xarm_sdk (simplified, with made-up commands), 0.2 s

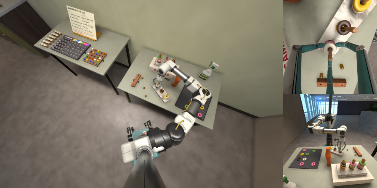R 541 -344 82, 0 0 -100, -34 94 0, 42, tips 0 -26 199, 24 14 200, -24 14 200. Base. Camera 129 -26 1039, 35 -10 -93, -29 -96 0
arm.set_servo_cartesian([541.4, -344.2, 81.5, 179.9, 0.1, -160.1])
arm.set_gripper_position(203)
arm.move_thumb(0.0, -26.4, 199.1)
arm.move_index(23.7, 13.6, 199.8)
arm.move_middle(-24.2, 14.0, 199.8)
base.move(0.0, 0.0, 0.0)

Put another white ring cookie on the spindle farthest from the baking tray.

arm.set_servo_cartesian([541.7, -343.8, 82.1, 179.9, 0.0, -160.1])
arm.set_gripper_position(219)
arm.move_thumb(0.0, -29.4, 199.1)
arm.move_index(24.7, 14.6, 198.8)
arm.move_middle(-26.2, 15.0, 198.8)
base.move(-0.1, -0.1, 0.0)
